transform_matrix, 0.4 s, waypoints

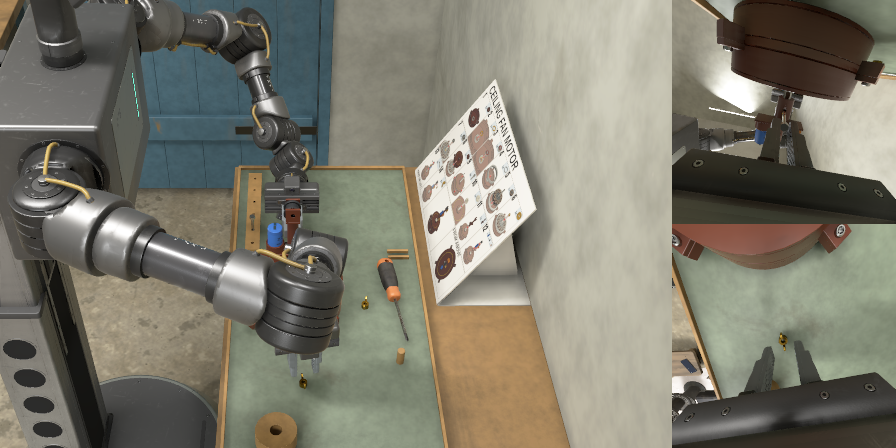R 425 -217 65, 0 0 -100, 98 19 0, 29. L 403 66 132, 1 -100 0, 100 1 0, 11. Base. Camera 405 -1148 1294, 5 73 -69, 100 -4 4
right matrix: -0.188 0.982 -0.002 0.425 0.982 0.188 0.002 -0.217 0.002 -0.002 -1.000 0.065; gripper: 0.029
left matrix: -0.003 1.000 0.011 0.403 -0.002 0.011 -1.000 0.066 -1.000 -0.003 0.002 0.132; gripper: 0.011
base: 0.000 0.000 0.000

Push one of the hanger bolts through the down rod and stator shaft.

left matrix: -0.003 1.000 0.019 0.404 -0.002 0.019 -1.000 0.057 -1.000 -0.003 0.002 0.132; gripper: 0.000
